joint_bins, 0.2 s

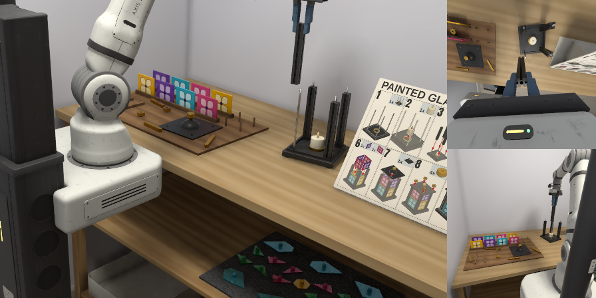R joints 21 18 81 0 81 -34, 556 -196 361, 0 0 -100, 22 -98 0, 20. Torso joints 508. Base. Camera -669 -1005 626, 70 60 -39, 67 -74 6

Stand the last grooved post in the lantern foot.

128 129 128 123 125 129 20 128 128 128 128
